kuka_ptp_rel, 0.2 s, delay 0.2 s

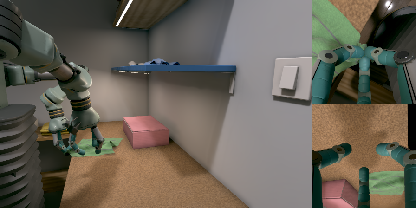R joints 116 45 -125 123 -108 68 105, 446 -195 118, 15 13 -98, -64 76 0, 44, tips 0 -30 147, 26 15 147, -26 15 147. L joints 94 21 -117 139 -146 82 -18, 333 45 30, 19 -16 -97, -50 -86 4, 1, tips 0 9 143, 7 -3 143, -8 -3 143. Torso joints 306. Base. Camera 461 -870 385, 30 94 -17, 95 -31 1

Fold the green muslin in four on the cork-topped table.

R: PTP_REL {A1 -2.48, A2 -5.91, A3 1.91, A4 -4.45, A5 1.78, A6 0.72, A7 0.14}
R: SET_index({index_x 1.1, index_y 0.0, index_z -0.1})
L: PTP_REL {A1 0.01, A2 -0.08, A3 0.01, A4 0.04, A5 -0.03, A6 0.08, A7 0.08}
L: GRIP(8.6)
